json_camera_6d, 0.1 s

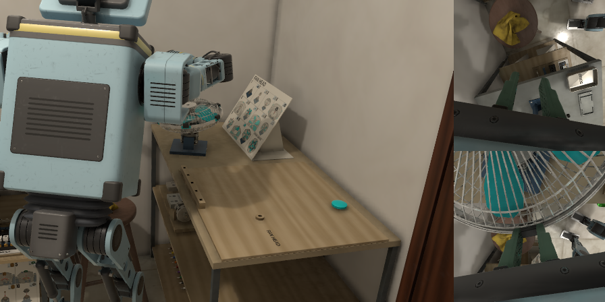R -280 -134 1884, 5 89 44, 50 36 -79, 23. L -602 -221 1814, -7 93 37, -26 34 -90, 32. Base. Camera 754, 7 -93 -37
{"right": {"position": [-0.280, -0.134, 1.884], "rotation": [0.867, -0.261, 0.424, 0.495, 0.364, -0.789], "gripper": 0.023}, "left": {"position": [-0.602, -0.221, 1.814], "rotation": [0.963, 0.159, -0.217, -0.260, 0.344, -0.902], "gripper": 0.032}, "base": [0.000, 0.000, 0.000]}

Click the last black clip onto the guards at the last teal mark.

{"right": {"position": [-0.279, -0.122, 1.887], "rotation": [0.867, -0.257, 0.427, 0.496, 0.354, -0.793], "gripper": 0.000}, "left": {"position": [-0.602, -0.221, 1.816], "rotation": [0.963, 0.159, -0.217, -0.260, 0.344, -0.902], "gripper": 0.032}, "base": [0.000, 0.000, 0.000]}
